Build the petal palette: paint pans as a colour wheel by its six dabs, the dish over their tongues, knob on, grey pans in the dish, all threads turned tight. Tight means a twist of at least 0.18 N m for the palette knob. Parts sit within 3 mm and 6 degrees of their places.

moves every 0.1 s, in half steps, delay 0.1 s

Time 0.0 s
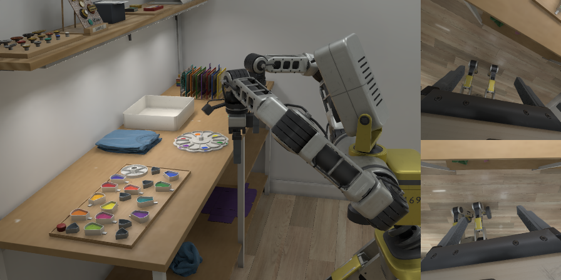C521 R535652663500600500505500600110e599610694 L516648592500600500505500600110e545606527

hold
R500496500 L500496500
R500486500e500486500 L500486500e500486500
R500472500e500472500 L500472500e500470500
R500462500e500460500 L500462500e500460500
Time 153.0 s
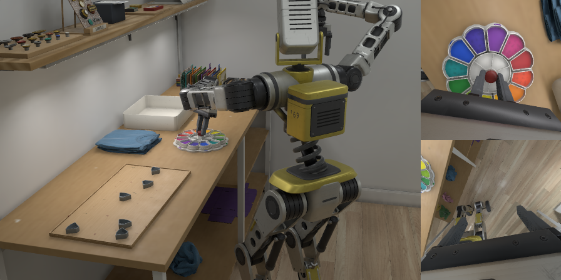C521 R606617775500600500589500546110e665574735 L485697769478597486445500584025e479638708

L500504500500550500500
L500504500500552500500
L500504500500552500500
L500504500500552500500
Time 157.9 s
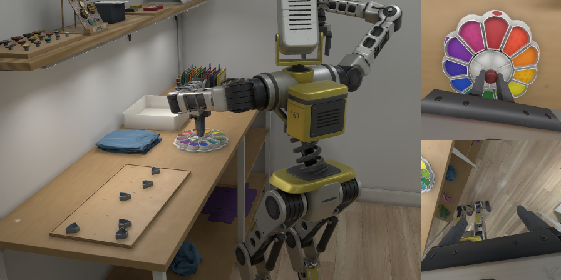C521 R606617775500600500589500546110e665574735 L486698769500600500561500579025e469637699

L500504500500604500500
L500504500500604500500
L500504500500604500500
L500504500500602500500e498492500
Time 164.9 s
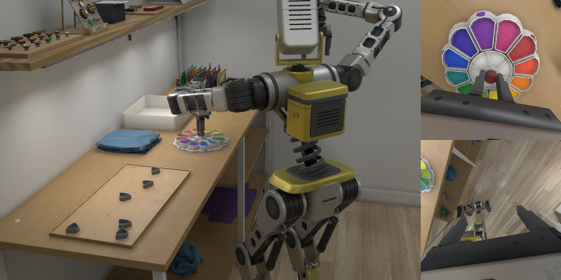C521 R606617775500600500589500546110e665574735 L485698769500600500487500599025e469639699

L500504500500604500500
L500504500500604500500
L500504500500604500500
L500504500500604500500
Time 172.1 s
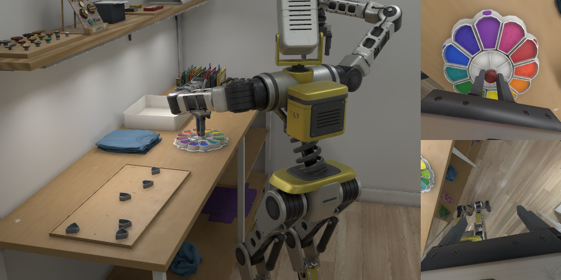C521 R606617775500600500589500546110e665574735 L486698769500600500468500595026e469639699

L500504500500604500500e498488502
L500504500500604500500
L500504500500604502500
L500504500500604502500
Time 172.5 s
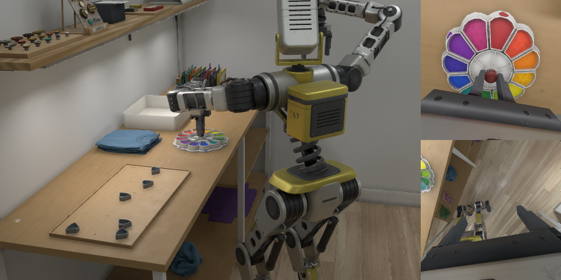C521 R606617775500600500589500546110e665574735 L486698769500600500543500590026e469637699

L500504500500604500500
L500504500500604500500
L500504500500604500500e500492504
L500504500500602500500
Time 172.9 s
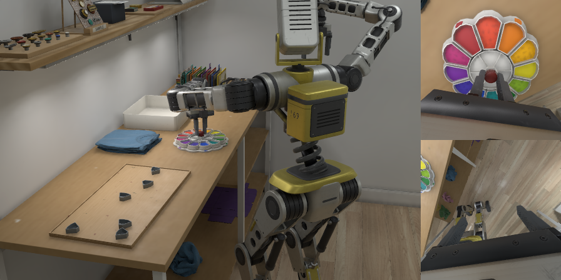C521 R606617775500600500589500546110e665574735 L486698769500600500597500524026e469636699

L500504500500602500500
L500504500500604500500
L500504500500604500500
L500504500500604500500e500488504
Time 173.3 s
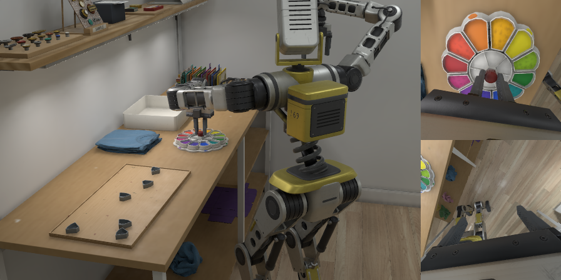C521 R606617775500600500589500546110e665574735 L486698769500600500586500449026e469636700

L500504500500604500500
L500504500500602500500
L500504500500602500500
L500504500500604500500
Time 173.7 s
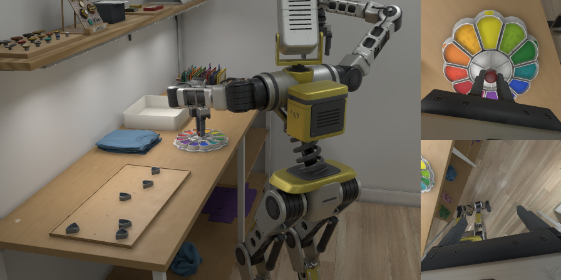C521 R606617775500600500589500546110e665574735 L485698769500600500526500403026e469634700

L500502500500604500500
L500502500500604500500e498492498
L500502500500604500500
L500502500500602500500
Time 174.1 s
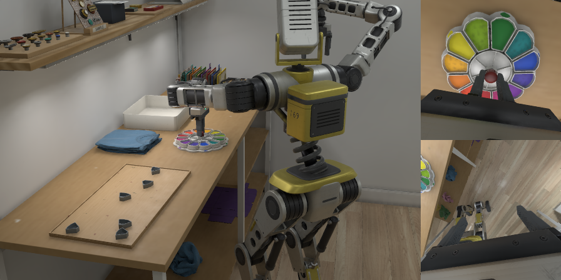C521 R606617775500600500589500546110e665574735 L485698769500600500450500413026e469633700

L500502500500602500500
L500502500500596500500
L500502500500560500500
L500502500500522500500
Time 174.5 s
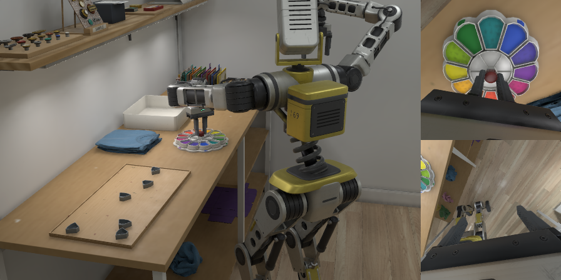C521 R606617775500600500589500546110e665574735 L485698769500600500408500460026e469633700

hold
hold
L500502500500500500510
L500502500500500500509
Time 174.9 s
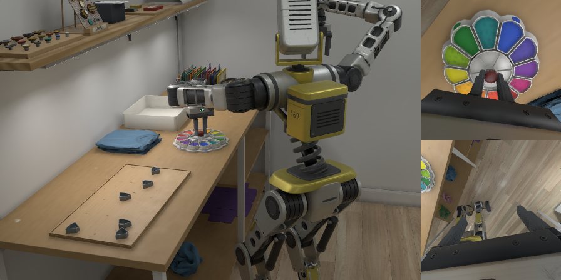C521 R606617775500600500589500546110e665574735 L486698769500600499408500462034e469633700

hold
hold
L500500500502496500500
L500498500502484500500e498494502
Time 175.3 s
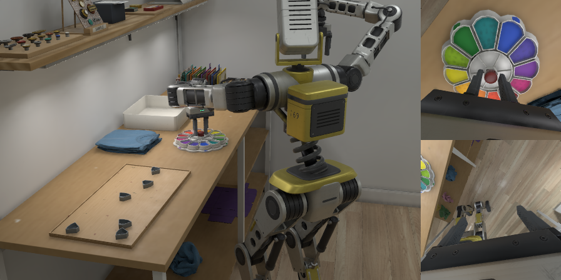C521 R606617775500600500589500546110e665574735 L486698769500600500408500461035e469633700

L498496500500466500500
L500496500500436500500
L500498500500412500500
L500500500500400500500e500500500
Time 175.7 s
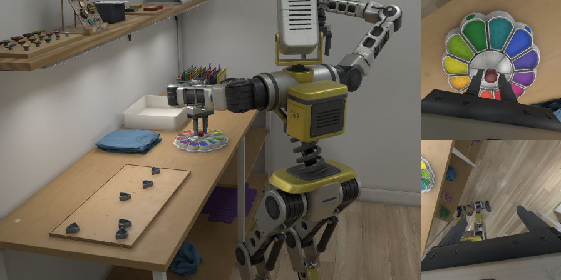C521 R606617775500600500589500546110e665574735 L486697769500600500434500425035e469633700

L500502500500396500500
L500500500500398500500
L500500500500398500500
L500500500500396500500e500502498
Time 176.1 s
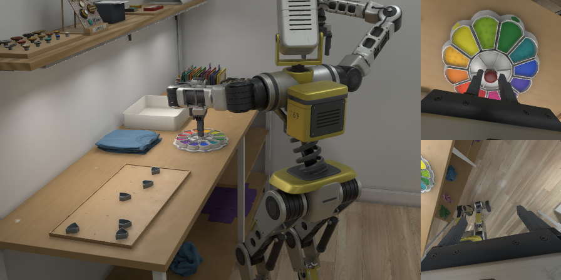C521 R606617775500600500589500546110e665574735 L485698769500600500505500400035e469634700

L500500500500396500500
L500500500500398500500
L500500500500398500500e500504498
L500500500500396500500
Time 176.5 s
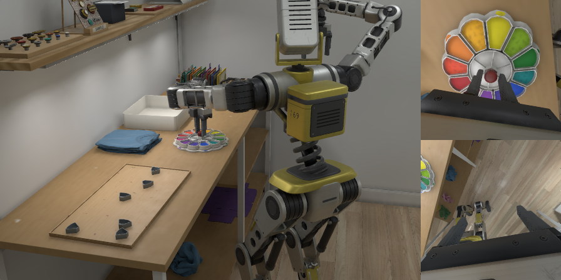C521 R606617775500600500589500546110e665574735 L485698769500600500574500433035e469635700

L500500500500396500500
L500500500500398500500e500500500
L500500500500398500500
L500500500500398500500
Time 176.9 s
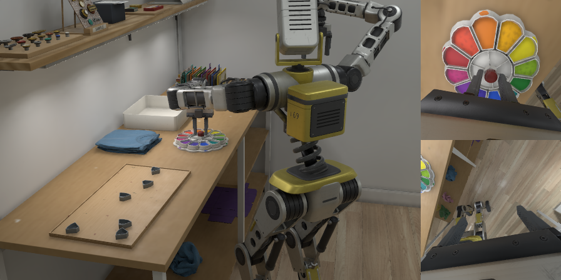C521 R606617775500600500589500546110e665574735 L485697769500600500600500504035e469635700

L500502500500396498500
L500500500502396500500e498500498
L500500500500398500500
L500498500500398500500
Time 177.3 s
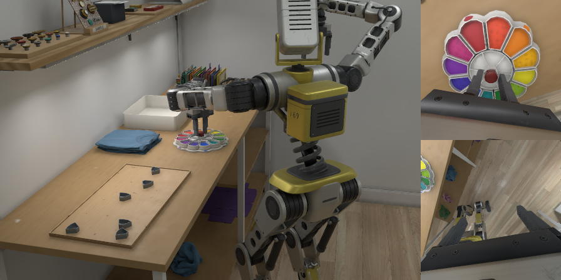C521 R606617775500600500589500546110e665574735 L485698769500600500568500573035e469636699

L500500500500396500500
L500500500500398500500
L500500500500398500500
L500500500500396500500e500502500
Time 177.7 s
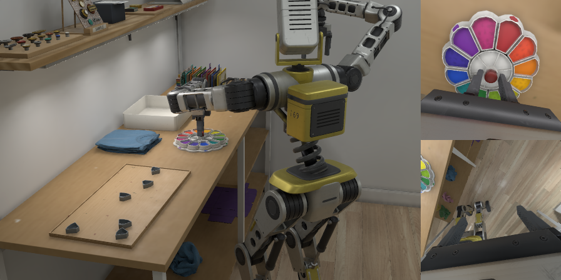C521 R606617775500600500589500546110e665574735 L485697769500600500498500600035e470639699

L500500500500396500500
L500500500500398500500
L500500500500406500500
L500502500500440500500
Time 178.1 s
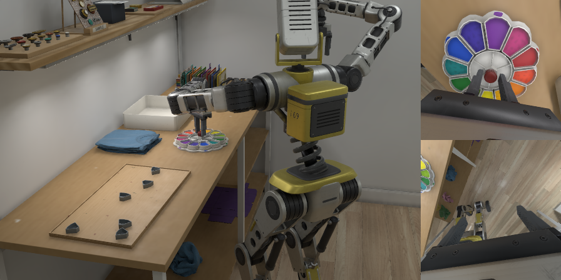C521 R606617775500600500589500546110e665574735 L485698769500600500430500571035e470640699

L500500500
hold
L500500500500500500485
hold
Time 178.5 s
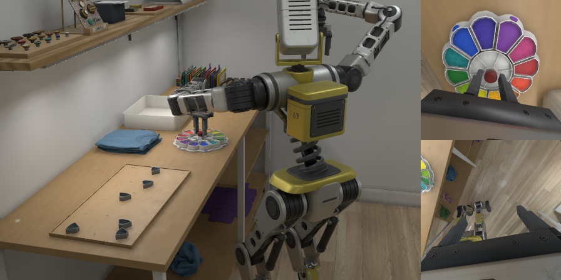C521 R606617775500600500589500546110e665574735 L485698769500600500423500564025e470640699

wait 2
L500500500500502500493
L500502500500516500504
L500504500500534500500e498492500
L500504500500564500500
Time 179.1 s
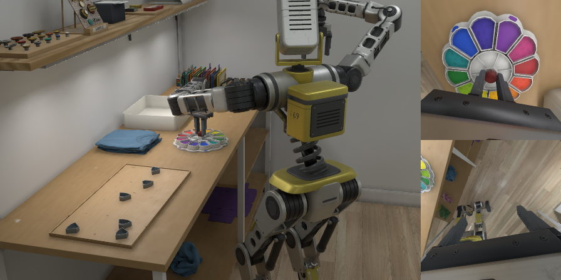C521 R606617775500600500589500546110e665574735 L485698769500600500429500570025e470640699

L500504500500590500500
L500504500500602500500
L500504500500604500500
L500504500500604500500e496490498
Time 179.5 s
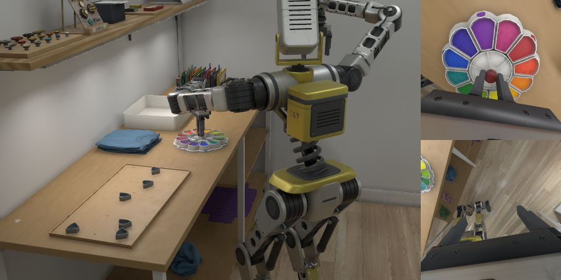C521 R606617775500600500589500546110e665574735 L485698769500600500487500599025e470639699

L500504500500604500500
L500504500500604500500
L500504500500604500500
L500504500500604500500
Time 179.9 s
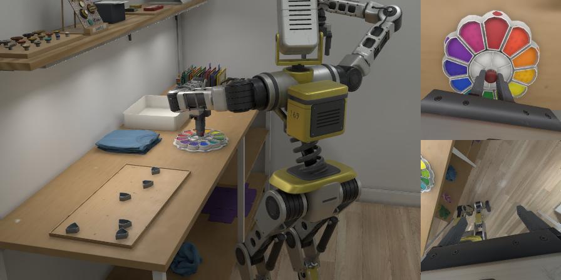C521 R606617775500600500589500546110e665574735 L485698770500600500561500580025e469637700

L500504500500604500500e498492500
L500504498500604500500
L500504498500604500500
L500504498500604500500
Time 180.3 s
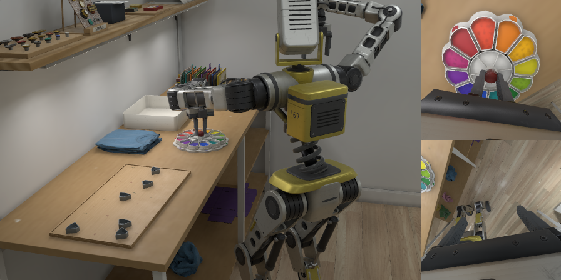C521 R606617775500600500589500546110e665574735 L485698770500600500599500514025e469636700

L500504498500604500500e498492502
L500504498500604500500
L500502498498602500500
L498502498498602500500
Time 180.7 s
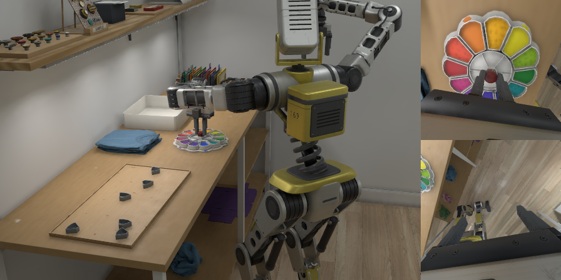C521 R606617775500600500589500546110e665574735 L486698770500600500580500440025e469635700

L498502498500604500500
L498502500500604500500e500494502
L498502500500602500500
L498502500500602500500
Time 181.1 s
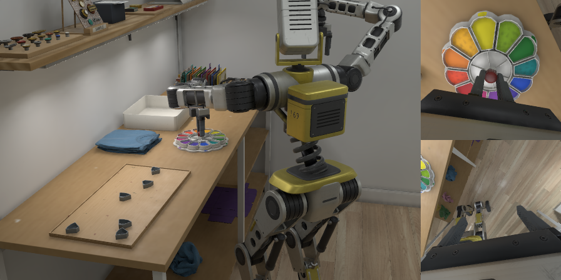C521 R606617775500600500589500546110e665574735 L486698769500600500515500401025e469634700

L498502500500602500500
L498502500500604502500e500492502
L498502500500604502500
L498502500500604500500
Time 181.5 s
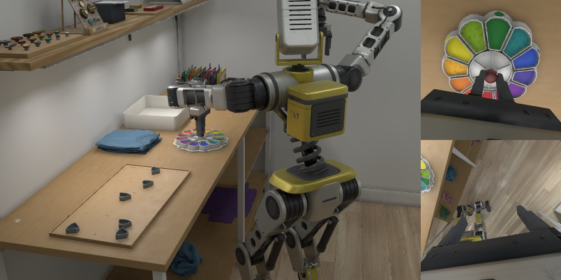C521 R606617775500600500589500546110e665574735 L486698769500600500441500419025e469633700

L498502500500596500500
L498502500500560500500
hold
hold
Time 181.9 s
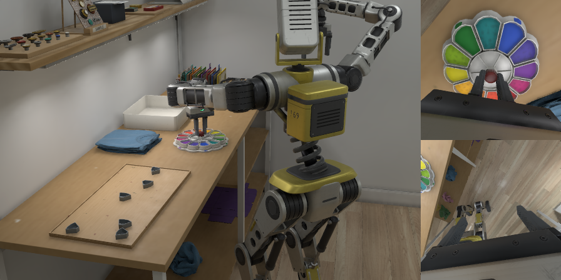C521 R606617775500600500589500546110e665574735 L486698769500600500408500461025e469633700

hold
L500502500500500500510
hold
hold
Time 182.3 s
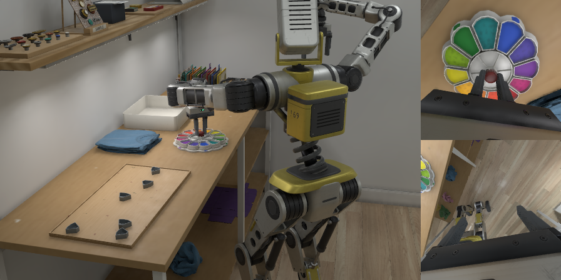C521 R606617775500600500589500546110e665574735 L485698769500600500407500463035e469633700

hold
L500498502500490500500
L500496502500476500500
L500496500500452500500e500496502
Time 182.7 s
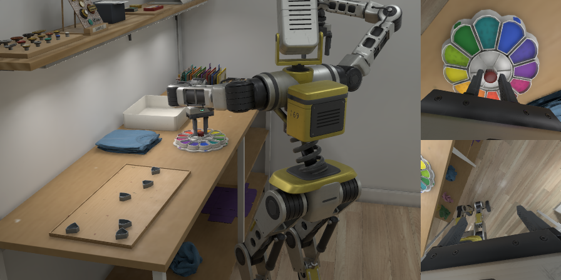C521 R606617775500600500589500546110e665574735 L485698770500600500411500455035e469633700

L502500500500424500500
L500500500500406500500
L500500500500400500500e500500500
L500500500500400500500
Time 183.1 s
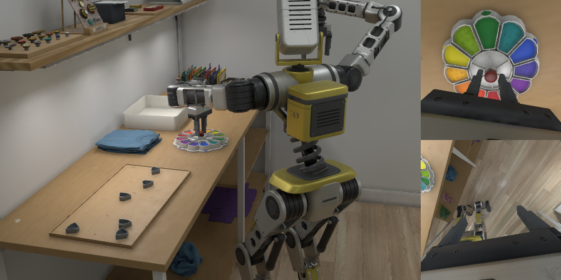C521 R606617775500600500589500546110e665574735 L485698769500600500457500410035e469633700

L500500500500400500500
L500500500500400500500
L500500500500398500500e500498502
L500500500500398500500
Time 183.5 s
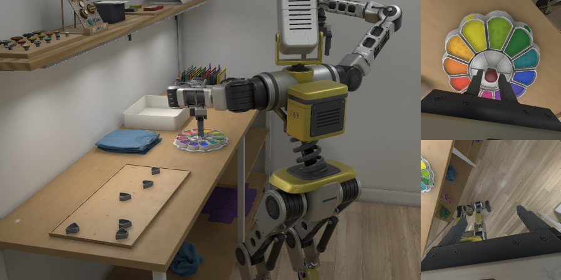C521 R606617775500600500589500546110e665574735 L485698769500600500531500405035e469634700

L500498500500400500500
L500500500500400500500
L500500500500400500500
L500500500500400500500
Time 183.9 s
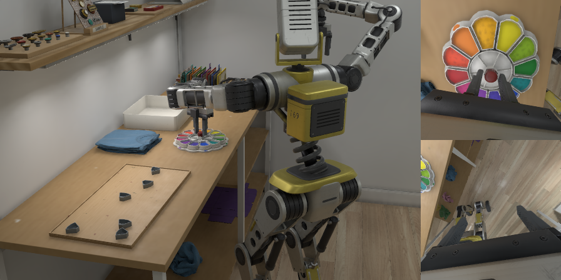C521 R606617775500600500589500546110e665574735 L485697770500600500588500452035e469635700

L500502500500400500500e500500500
L500500500500398500500
L500498500500398500500
L500500498500400498500
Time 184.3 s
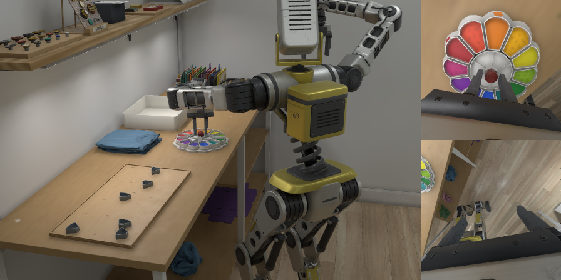C521 R606617775500600500589500546110e665574735 L485697770500600500599500517035e469635700

L500502500500400498500
L500500500500400500500e500500500
L502500500500400500500
L500500500500398500500
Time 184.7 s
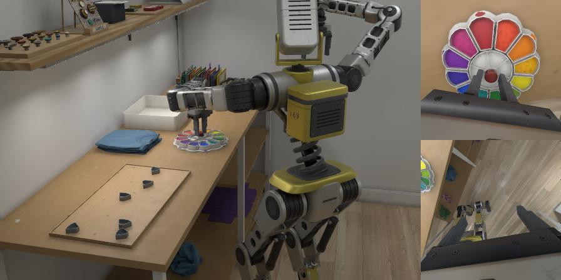C521 R606617775500600500589500546110e665574735 L486697769500600500552500585035e469637699

L498500500500398500500
L500500500500400500500
L502500500500400500500e502502502
L500500500500422500500
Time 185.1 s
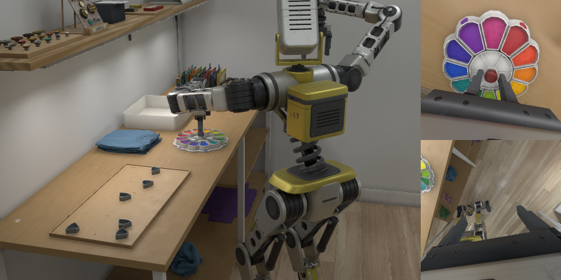C521 R606617775500600500589500546110e665574735 L486698769500600500479500598035e469638699

L500500500500462500500
hold
L500500500
L500500500500500500485
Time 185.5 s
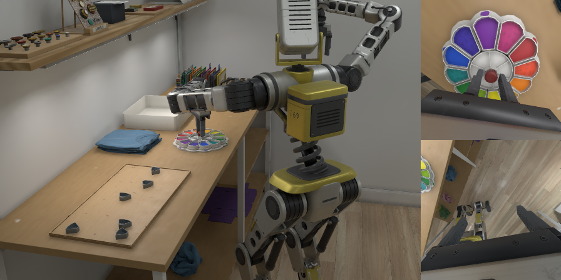C521 R606617775500600500589500546110e665574735 L485698769500600500463500593035e469639699

hold
L500500500
hold
L500502500500510500494
L500506500500524500500
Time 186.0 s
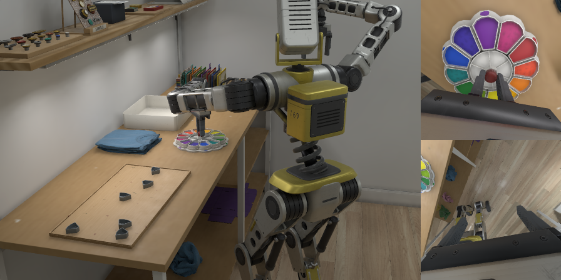C521 R606617775500600500589500546110e665574735 L485698769500600500463500593025e469639699

L500508500500548500500
L500508500500574500500
L500508500500592500500
L500508500500598500500e498492500
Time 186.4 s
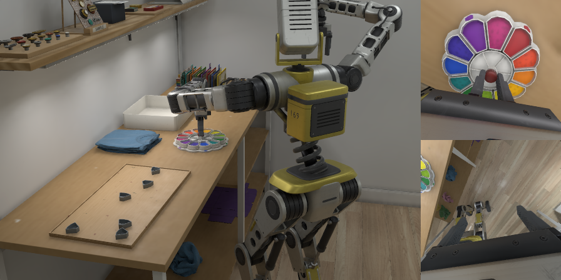C521 R606617775500600500589500546110e665574735 L485698769500600500496500600025e470638699

L500508500500598500500e498490502
L500508500500598500500e498494500
L500508500500598500500
L500508500500598500500
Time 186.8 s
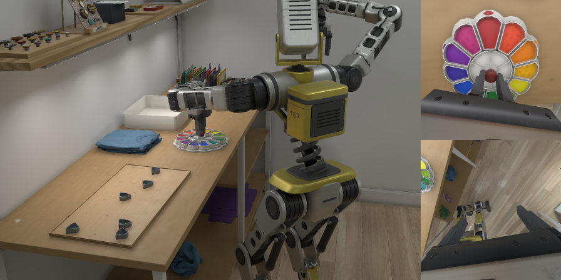C521 R606617775500600500589500546110e665574735 L485698769500600500571500571025e469636700

L500508500500598500500
L500508500500598500500
L500508500500598500500e498494498
L500508500500598500500e498494498
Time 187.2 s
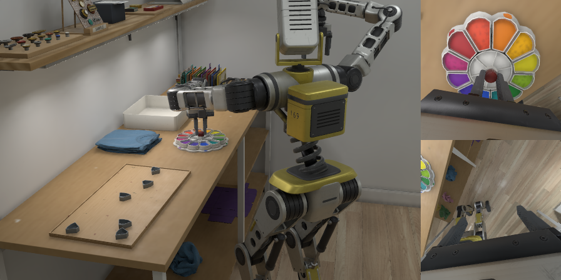C521 R606617775500600500589500546110e665574735 L486698769500600500600500506025e469635700

L500508500500598500500e498494498
L500508500500598500500
L500506500500598500500
L500506500500598500500
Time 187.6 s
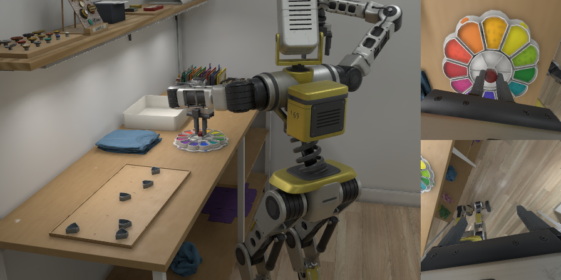C521 R606617775500600500589500546110e665574735 L486698769500600500578500438025e469634700

L498506500500590500500
L498506500500578500500
L498506500500556500500
L500506500500526500500
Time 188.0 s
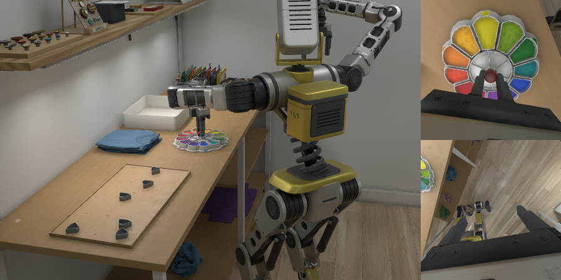C521 R606617775500600500589500546110e665574735 L486698769500600500527500404025e469634700

hold
L498506500500502500500
hold
hold
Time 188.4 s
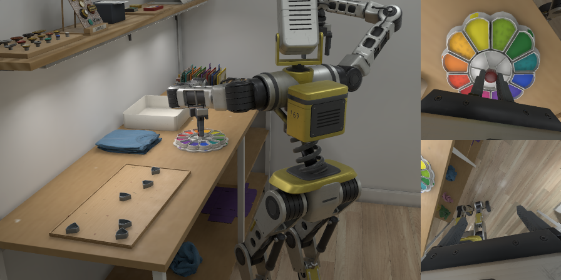C521 R606617775500600500589500546110e665574735 L486698769500600500521500402025e469634700

L498506500500516500500
L498506500500536500500e500494502
L498506500500566500500
L498506500500590500500
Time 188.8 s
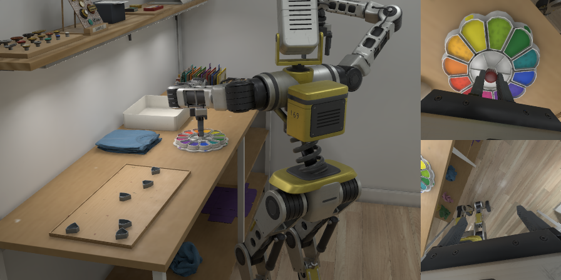C521 R606617775500600500589500546110e665574735 L486698769500600500508500400025e469634700

L498506500500588500500
L500506500500572500500
L500506500500544500500
hold
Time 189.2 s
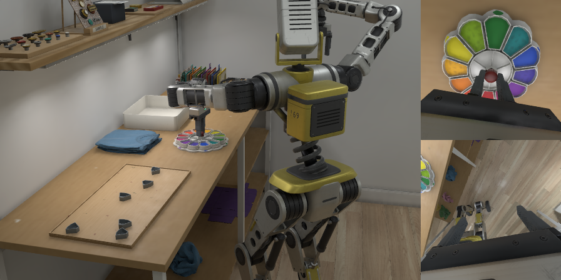C521 R606617775500600500589500546110e665574735 L485698769500600500452500412026e469634700

hold
hold
L500504500500502500510
L500504500500502500509
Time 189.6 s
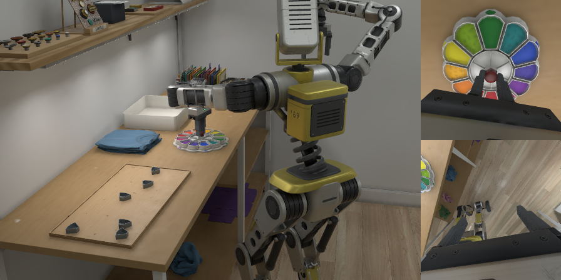C521 R606617775500600500589500546110e665574735 L485698769500600500446500416036e469634700

hold
hold
L500490498
L498470496
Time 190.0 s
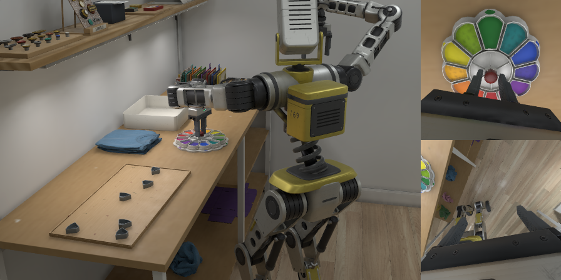C521 R606617775500600500589500546110e665574735 L485698769500600500445500416035e469633700

L490462475500494500500e473476478
L476472442500484500500e450476448
L464484413500474500478e436490419
L457494395500468500500e435496403
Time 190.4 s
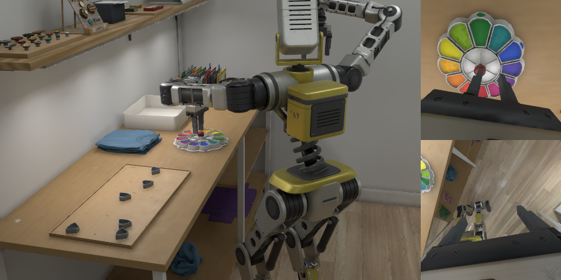C521 R606617775500600500589500546110e665574735 L481692758500600500455500411017e459630689

L454498386498464500500
L454502384498460500500
L454502384498458500500
L452502384498456500500
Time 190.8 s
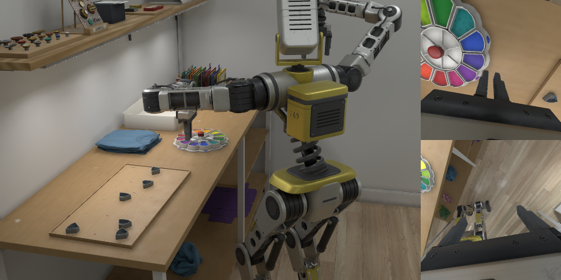C521 R606617775500600500589500546110e665574735 L471691733500600500483500402013e448629665

L452500386500456500500
L454500386500454498500
L454502386498454498500
L454502386498456500500
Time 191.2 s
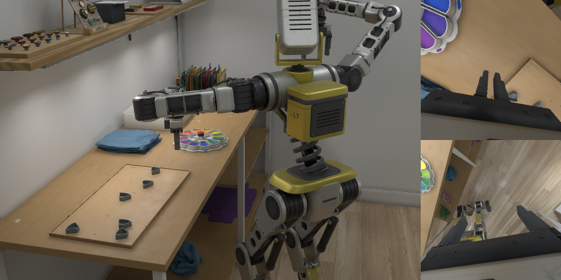C521 R606617775500600500589500546110e665574735 L461691708500600501517501401013e447626638

L454500386498456500500
L454500386500458500500
L454502386500460500500
L454504386498462500500
